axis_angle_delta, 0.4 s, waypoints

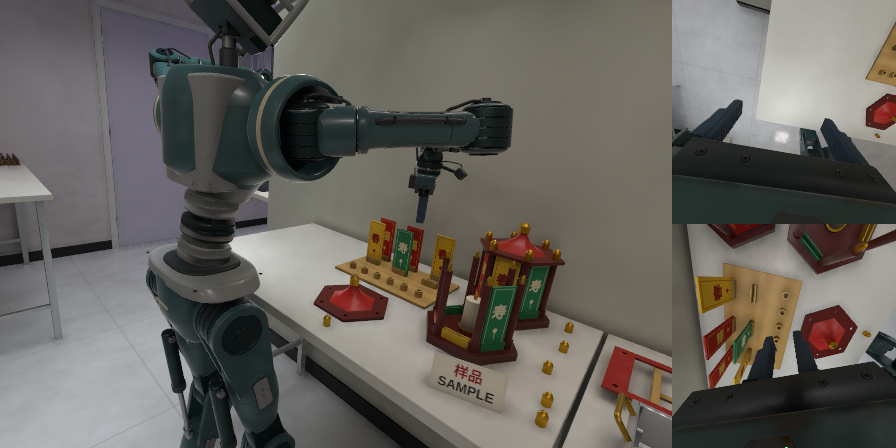R 484 -230 239, 0 0 -100, -90 -43 0, 26. L 379 388 380, 1 -1 -100, 0 -100 1, 110. Base. Camera -366 -702 463, 71 65 -27, 70 -71 9

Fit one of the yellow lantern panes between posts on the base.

right position: 6.0 13.6 -1.7; rotation: 0.02 -0.02 -1.00 19.8
left position: 0.0 0.0 0.0; rotation: -0.98 -0.03 -0.18 0.1
base: 0.0 0.0 0.0
